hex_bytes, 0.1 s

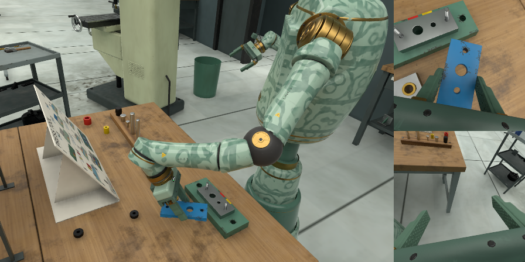R 251 461 1485, -80 57 -19, -45 -37 81, 110. L 12 620 586, 51 86 -4, -7 0 -100, 56. Base. Camera 699, 4 52 85, 100 -8 0

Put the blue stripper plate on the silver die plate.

8008008008008008000008177EF80689D7FD6F992E800800800
